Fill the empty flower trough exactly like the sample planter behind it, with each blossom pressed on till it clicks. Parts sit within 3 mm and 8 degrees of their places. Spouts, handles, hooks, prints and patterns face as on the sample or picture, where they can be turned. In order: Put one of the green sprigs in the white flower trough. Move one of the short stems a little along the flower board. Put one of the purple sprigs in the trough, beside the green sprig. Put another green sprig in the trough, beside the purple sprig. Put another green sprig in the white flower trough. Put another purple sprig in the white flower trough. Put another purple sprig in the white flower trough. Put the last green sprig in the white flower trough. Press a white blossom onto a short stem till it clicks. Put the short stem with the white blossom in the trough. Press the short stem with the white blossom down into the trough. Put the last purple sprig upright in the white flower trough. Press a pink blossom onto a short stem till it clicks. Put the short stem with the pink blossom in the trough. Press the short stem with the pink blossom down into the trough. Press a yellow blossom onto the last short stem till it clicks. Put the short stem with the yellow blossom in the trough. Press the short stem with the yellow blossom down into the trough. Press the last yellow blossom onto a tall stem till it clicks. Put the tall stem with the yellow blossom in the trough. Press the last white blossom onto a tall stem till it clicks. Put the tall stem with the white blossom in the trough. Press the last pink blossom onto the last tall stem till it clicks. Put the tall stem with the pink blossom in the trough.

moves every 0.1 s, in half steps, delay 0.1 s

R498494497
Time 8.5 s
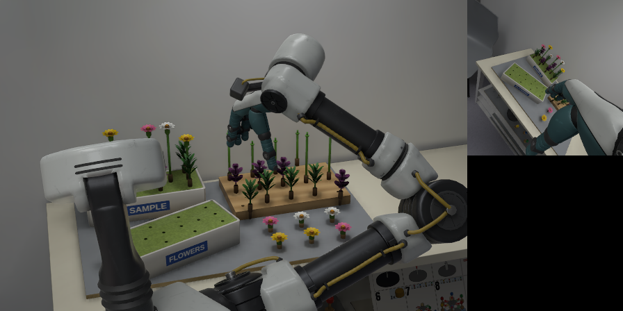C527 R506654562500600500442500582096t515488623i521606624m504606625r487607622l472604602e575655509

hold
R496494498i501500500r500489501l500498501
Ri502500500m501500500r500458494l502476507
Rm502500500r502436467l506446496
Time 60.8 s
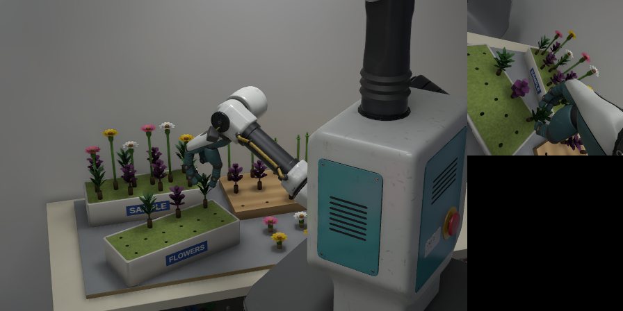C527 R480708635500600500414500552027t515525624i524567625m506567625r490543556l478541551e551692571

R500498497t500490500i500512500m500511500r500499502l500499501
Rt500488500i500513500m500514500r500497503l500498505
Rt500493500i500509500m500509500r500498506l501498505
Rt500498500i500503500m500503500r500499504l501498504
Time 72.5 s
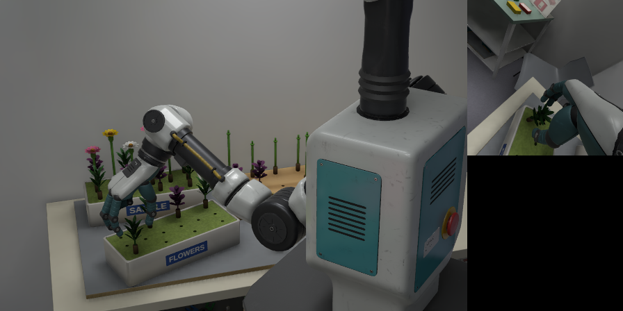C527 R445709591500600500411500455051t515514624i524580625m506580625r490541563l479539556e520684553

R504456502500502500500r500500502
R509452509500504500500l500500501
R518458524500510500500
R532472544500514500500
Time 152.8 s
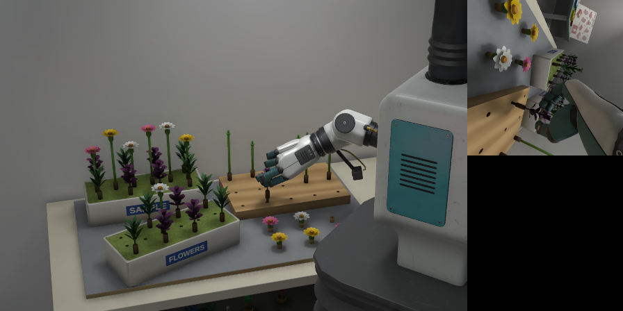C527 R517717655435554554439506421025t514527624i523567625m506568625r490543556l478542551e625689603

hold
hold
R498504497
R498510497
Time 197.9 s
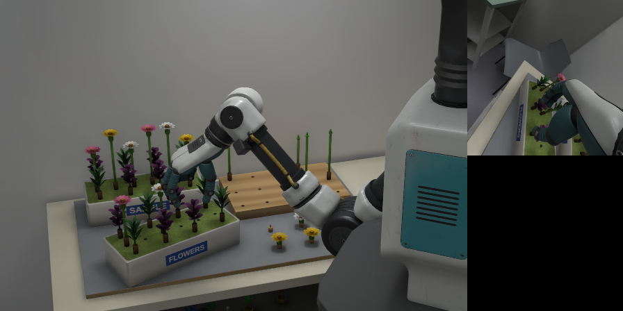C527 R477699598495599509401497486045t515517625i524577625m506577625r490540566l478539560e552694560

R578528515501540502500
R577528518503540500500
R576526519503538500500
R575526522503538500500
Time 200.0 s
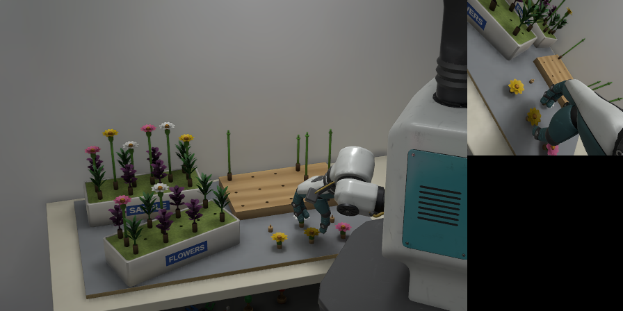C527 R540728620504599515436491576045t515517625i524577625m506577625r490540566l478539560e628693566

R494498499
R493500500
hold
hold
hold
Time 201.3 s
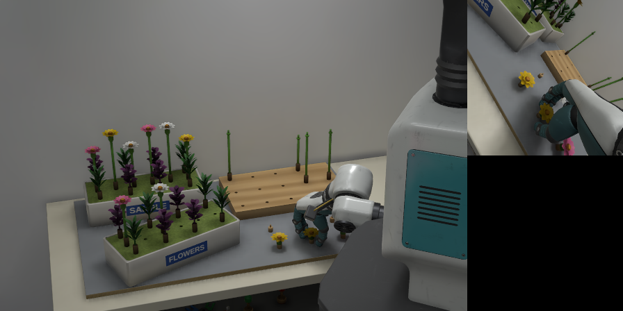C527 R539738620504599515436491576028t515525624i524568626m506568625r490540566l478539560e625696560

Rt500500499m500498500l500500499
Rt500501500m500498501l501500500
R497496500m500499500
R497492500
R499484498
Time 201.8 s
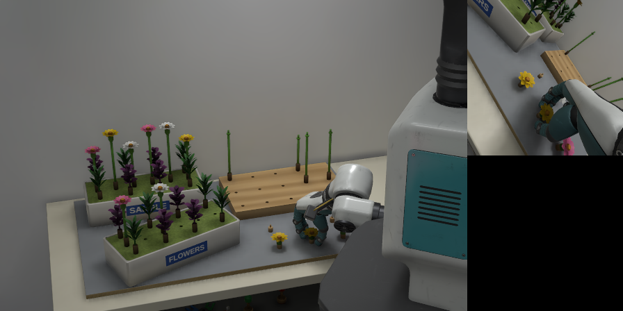C527 R539737620504599515436491576024t515527624i524566626m506566626r490540566l479539559e625696560

R499476498500502500500
R497468502500504500500
R489462515500508500500
R479456533500514500500
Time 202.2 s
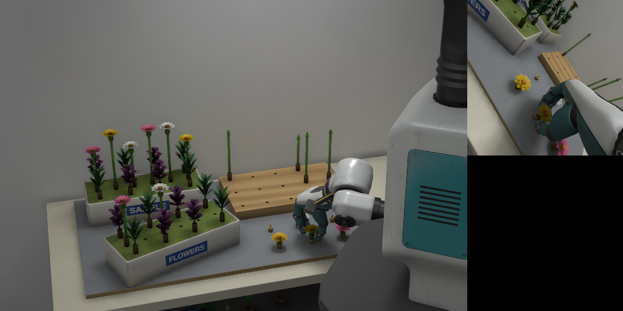C527 R539733620504599514437491577024t515527624i524566626m506566625r490540566l479539559e626696562

R467454556500524500500
R456456575500530500500
R451458585502534499500
R454460586502538499500
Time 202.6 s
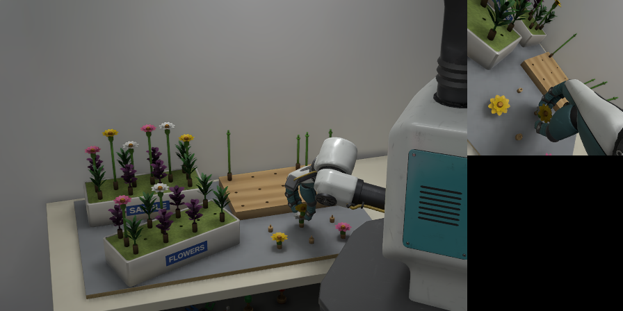C527 R534725631506599513449491586024t515527624i524566626m506566625r490540566l479539559e614697571

R460462584500540500500
R469464582500538500500
R480462584502538499500
R490462584502540499500
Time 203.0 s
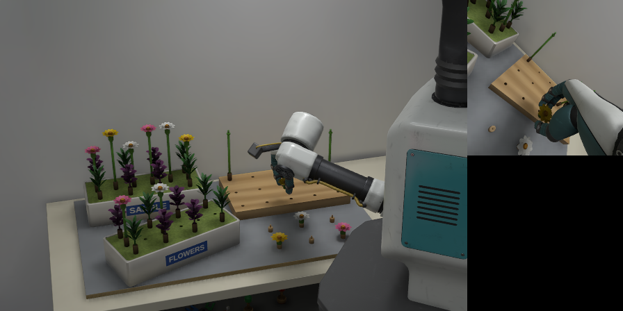C527 R526718649509599511474492596024t515527624i524566626m506566625r490540566l479539559e593697580

R500462584502540499500
R509462587502538499500
R519462587503538500500
R528462586503538500500
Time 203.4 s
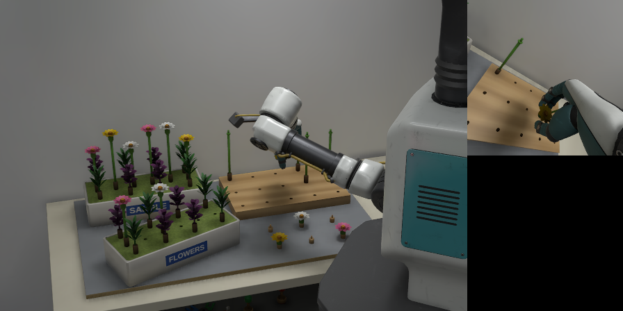C527 R525711667513599508502492600024t515527624i524566626m506566625r490540566l479539559e578689590

R535462588501536502500
R537464587500534500500
R533472575502526499500
R527482557502520499500
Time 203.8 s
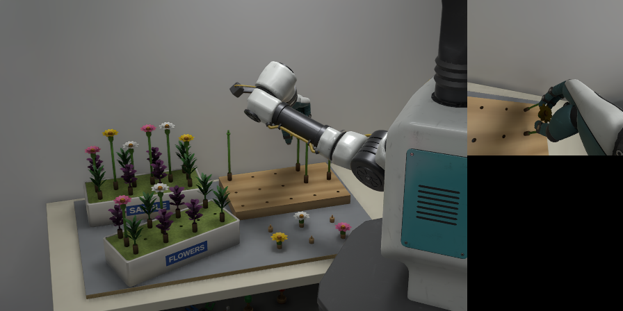C527 R532704686514599504528492596024t515527624i524566626m506566625r490540566l479539559e570678600

R516502533502512499500
R509512516503508500500
R502512503503504500500
hold
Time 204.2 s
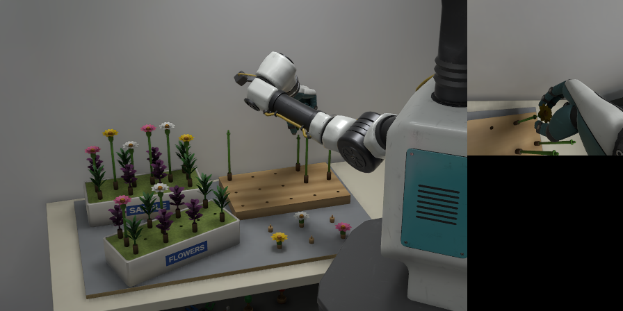C527 R535704695515599503538492592024t515527624i524566626m506566625r490540566l479539559e565671604

hold
R501496494500500500500
hold
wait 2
R503502498
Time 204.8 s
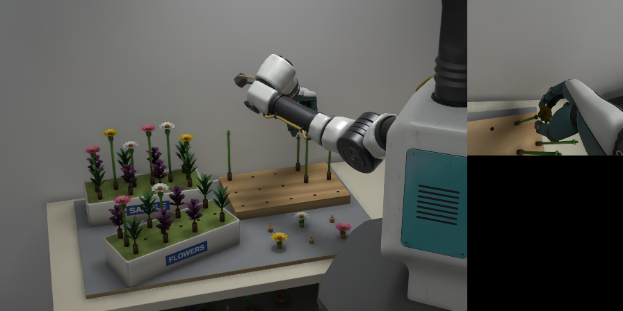C527 R535705695515599503538491592024t515527624i524566626m506566625r490540566l479539559e564671604

R506508498
R507512500
R507508500
R503504498
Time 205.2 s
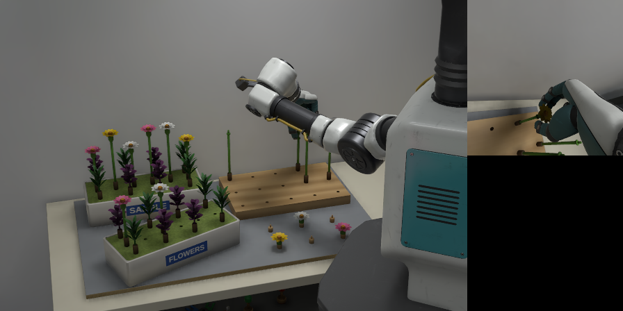C527 R536707695515599503538491592024t515527624i524566626m506566625r490540566l479539559e565672604

R502498496
hold
hold
hold
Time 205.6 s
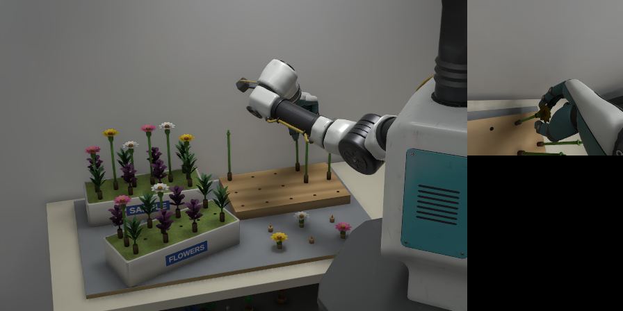C527 R536708695515599503538491592024t515527624i524566626m506566625r490540566l479539559e565672603

hold
hold
R505494496
hold
hold
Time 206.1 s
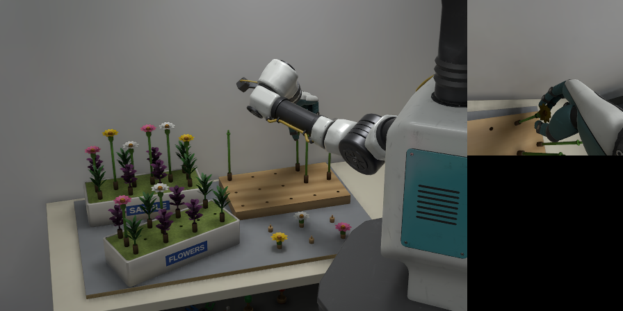C527 R537708695515599503538491592024t515527624i524566626m506566625r490540566l479539559e565672603

hold
R502490496
R500486497
R500488497
hold
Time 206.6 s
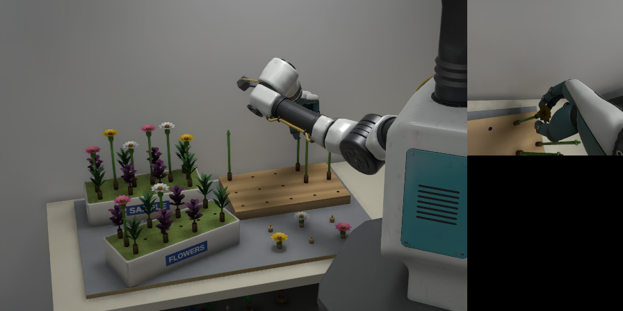C527 R537707695515599503538491592024t515527624i524566626m506566625r490540566l479539559e566672604

hold
R502496496
R504498495
R505502494
R505504496
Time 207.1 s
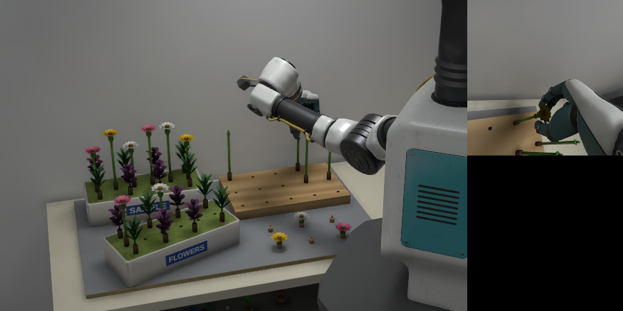C527 R537707695515599503538491592024t515527624i524566626m506566625r490540566l479539559e566672604

hold
hold
hold
R502500496t500494500i500506500m500506500
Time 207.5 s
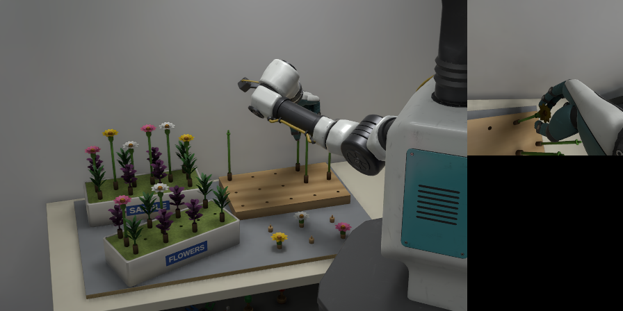C527 R537708695515599503538491592024t515527624i524566626m506566625r490540566l479539559e566673603

R502502496t500490500i500510500m500510500
R502498496
R500488497
R496478498
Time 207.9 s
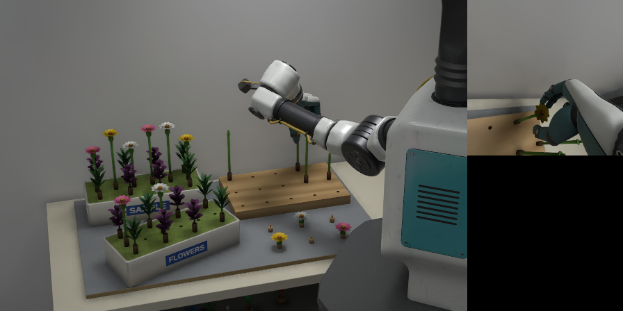C527 R538708694515599503538491592042t515518624i524575626m506575625r490540566l479539559e567673603

R493468498
R494464495500500503500
R497466490501500504500
R497476480501500509500
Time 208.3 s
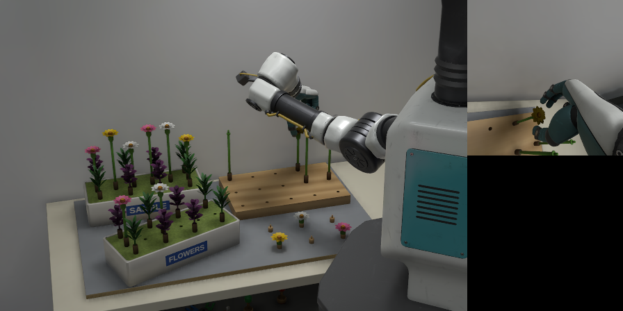C527 R536703694514599503539492592044t515517624i524576626m506576625r490540566l479539559e566672604

R493490470501498512500
R492502469501498512500
R494510472501500512500
R497516482
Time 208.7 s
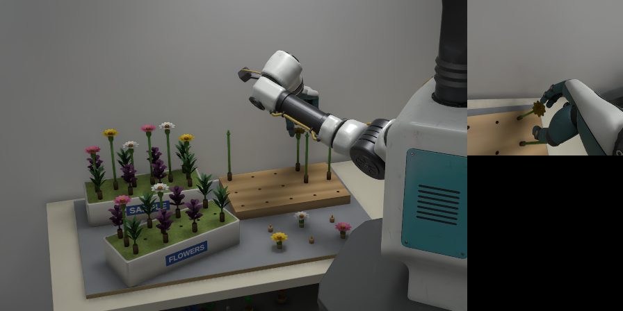C527 R535702689506600504538494592044t515517624i524576626m506576625r490540566l479539559e571675603

R500518490
R500520493
R501528492
R502532493
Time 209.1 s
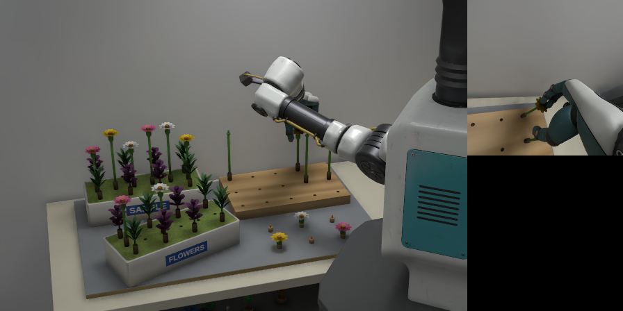C527 R534704688504600506539493592044t515517624i524576625m506576625r490540566l479539559e573677602

R502534493
R501534492m500500501
hold
Ri500499500
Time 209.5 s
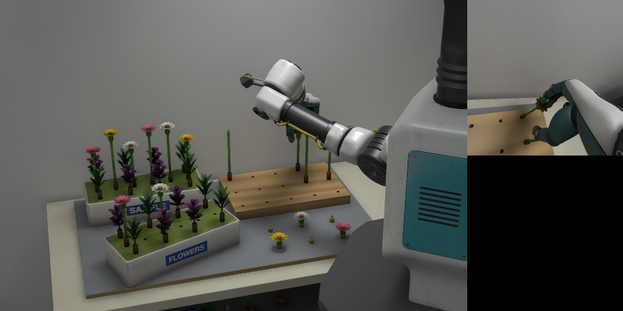C527 R534704688504600509539491592044t515517624i524577625m507577624r490540566l479539559e574678601

R500530493
R499520496
R498506497i500498501m499500502
R497496500
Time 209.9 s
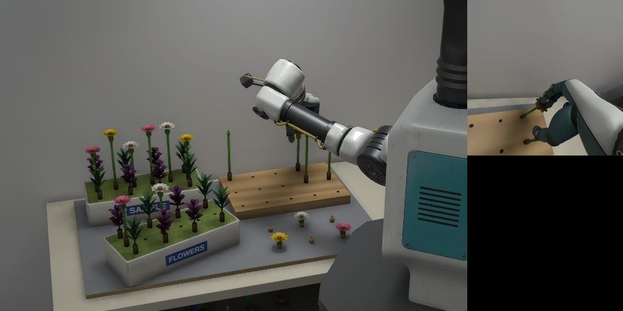C527 R535704688504600508539491592044t515517624i524577625m507576625r490540566l479539559e574678601

R498486501
R504482512495500496500
R509480523497500490500
R510486527498500487500i500501500m501500499
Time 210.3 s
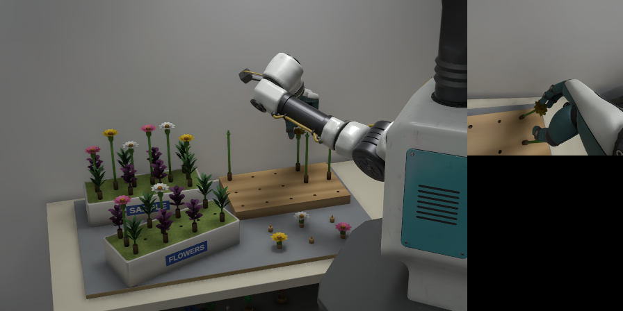C527 R535702690506600504539494592043t515517624i524575626m506576626r490540566l479539559e572676603

R509496523498500487500
R505508514500500490500
R502514503
R500510497
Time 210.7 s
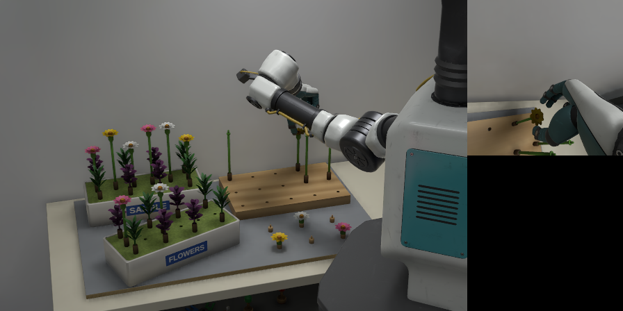C527 R536703695514599503538492592044t515517624i524576626m507576625r490540566l479539559e566671604

hold
hold
hold
R503512498t500510500i500494500m500490500
R506526498
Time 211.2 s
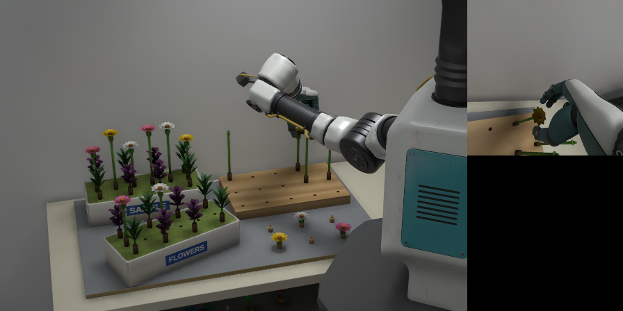C527 R536704695514599503538491592044t515517624i524576626m507576625r490540566l479539559e566672604

R505530496t500505500i500493500m500495500
R503520498i500498500
R500510497t500501500i500498500m500499500r500500499
R500502497l500500499
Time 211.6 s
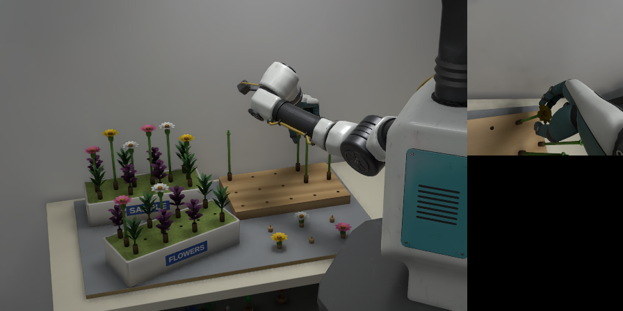C527 R537710695514599503538492592029t516525624i524569626m507569625r490540566l479539559e566673603

Ri500497500m500499500r499500500l500500501
Ri500497500m500499500l500499500
R502492496t500502500m500499500r500500501l500500501
R502486496t499502500
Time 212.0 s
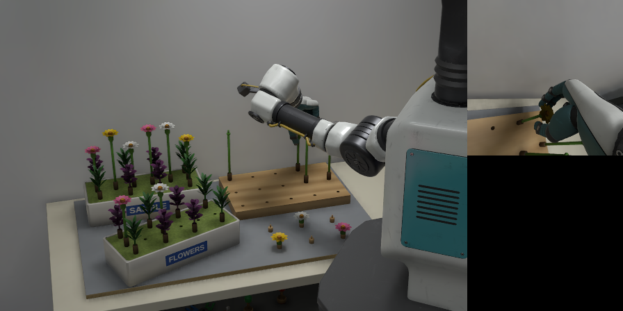C527 R537711695514599503538491592026t516526625i524567626m507567625r490540566l479539559e566673603

R500478497m500499500
R500476497
R500480497
hold
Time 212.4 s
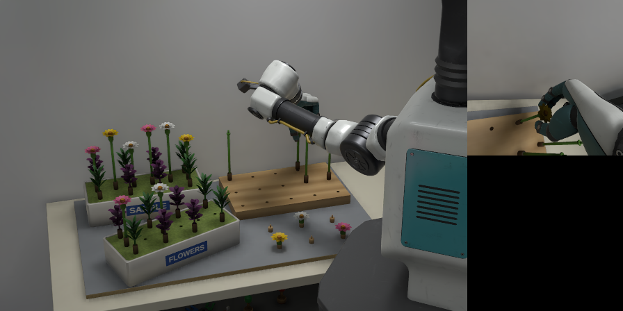C527 R537708695514599503538491592023t515528625i524566626m507566625r490540566l479539560e566673603

hold
hold
R504516499496500508500
R507534500493500518500
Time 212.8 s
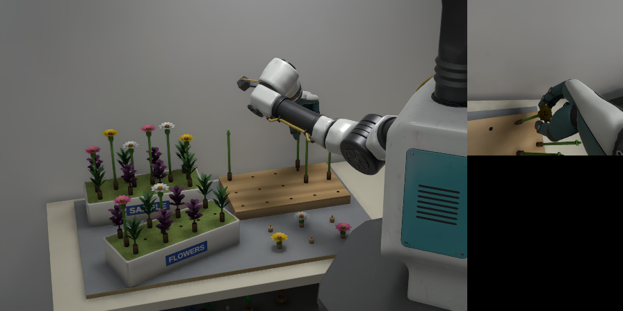C527 R537708695514599503538492592023t515528625i524566626m507566625r490540566l479539560e566672604

R507540500493500515500
R504530499
R500516497
R499504496
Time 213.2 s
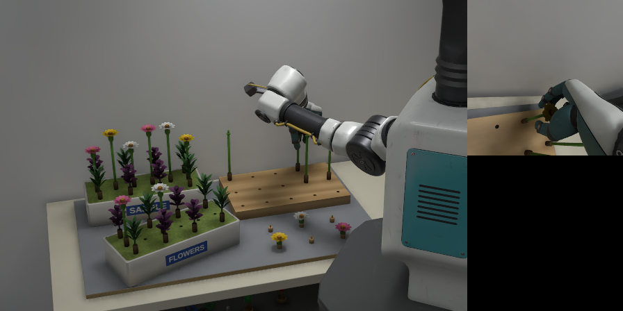C527 R538716695506600499539499592023t515528625i524566626m507566625r490540566l479539560e569673604

hold
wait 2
Rt500505500i500493500m500495500
hold
Rt500505500i500493500m500495500
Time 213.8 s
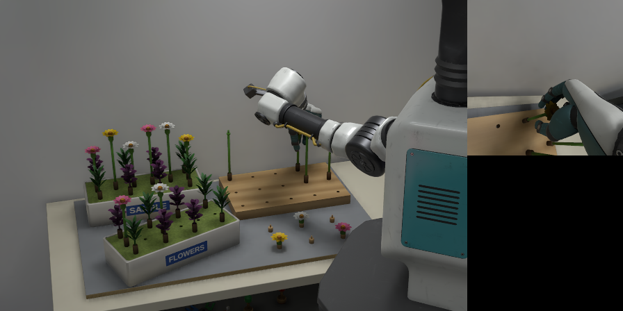C527 R537716695506600499538498592021t515528625i524564626m507565625r490540566l479539560e569674604

R502496496t500505500i500493500m500494500
Rt500505500i500493500m500495500
Rt500505500i500493499m500494500
Rt500500499i499498499m500494500
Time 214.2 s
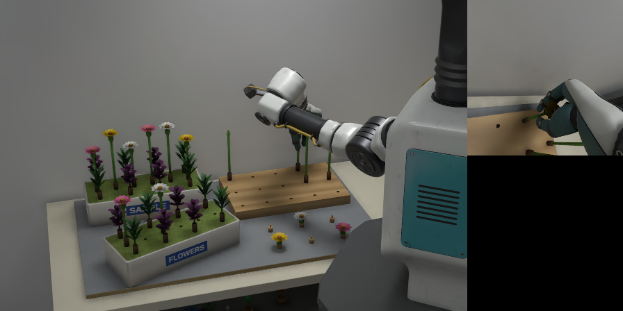C527 R537716695506600499539498592007t515535625i524556626m507558626r490540566l479539560e569674604

Ri499498499m500494500
Rt501506498i499496499m500499499
Rt501510498i499494499m499499498r500501498l500500498
Rt501514496i498493497m499498497r500500497
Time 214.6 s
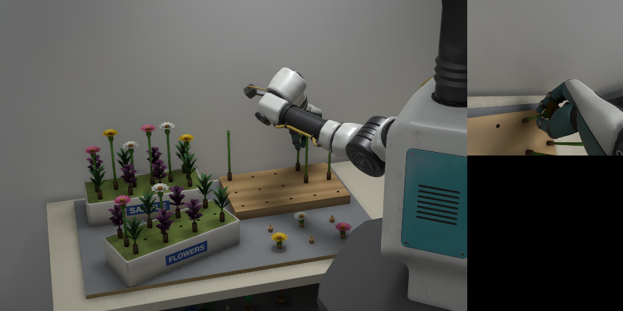C527 R537716695506600499539498592003t515535624i524553626m507552625r490540566l479539560e569674604

Ri498492497l501500497
Rt502512497r500500497
Rt502510497i499494498r500500497l501501497
Rr500500497
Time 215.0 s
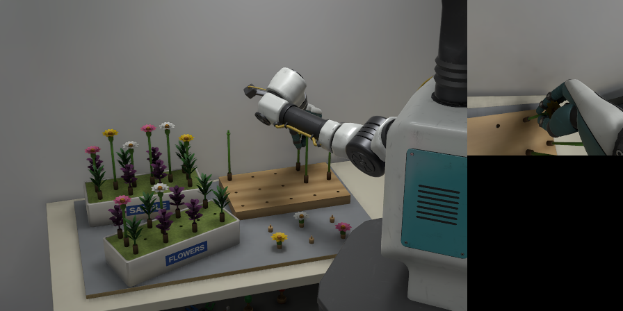C527 R537716695506600499539498592000t514538623i524552625m506550623r490540563l479539557e569674604

hold
Rr500500497l500500498
hold
R500484497
R500468497r500501498l500501498
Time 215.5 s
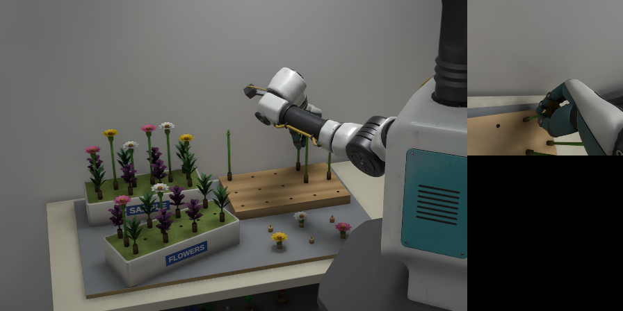C527 R537716695506600499538498592000t514538623i524552625m506550623r490540559l479540553e569674604

R501452494501498502500
R499444488
R490448473500494500500r499501499l500501499
R478460449500490500500
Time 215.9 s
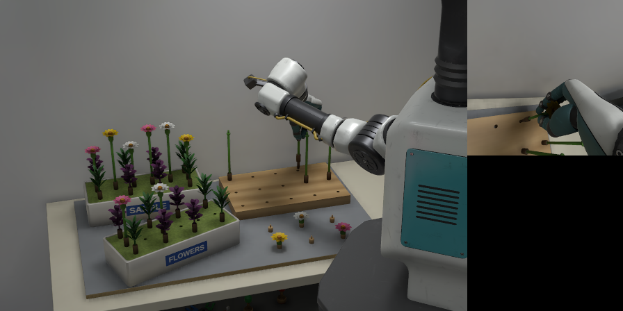C527 R537709695505600500538498593000t514538623i524551625m506550623r491541557l479541552e571673605

R466474426500486500500
R458478409500484500500r500502499
R452480401499480498500
R447482397499478498500
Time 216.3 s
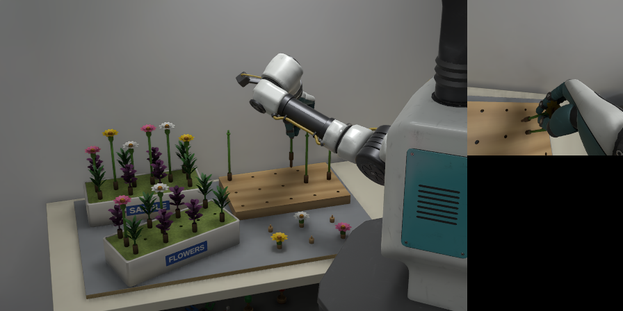C527 R531702682505600501529498596000t514538623i524551625m506550623r490542556l478542551e574679601

R443482398498476501500
R439482403498474501500
R434482407500474500500
R428482409499474498500
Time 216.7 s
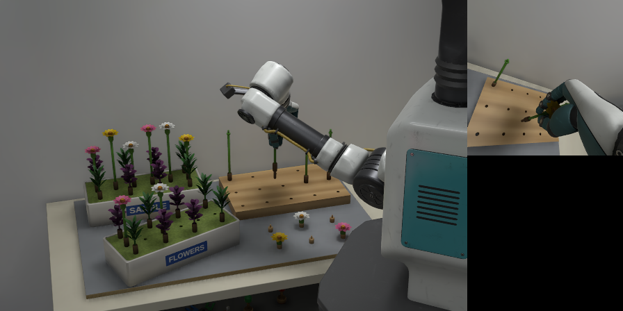C527 R519699662505600501513498599000t514538623i524551625m506550623r490543556l478542551e570687591

R423482412498476501500
R420482417498476501500
R419484423500478500500
R420484427500480500500
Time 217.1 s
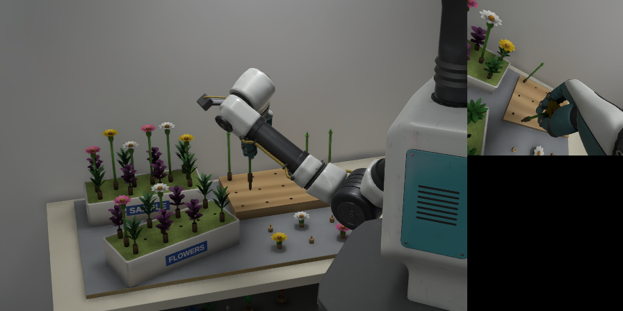C527 R504696644505600502495498600000t514538623i524551625m506550623r490543556l478542551e557690577

R427490434500482500500
R440496445500486500500
R459506461500490500500
R479516478
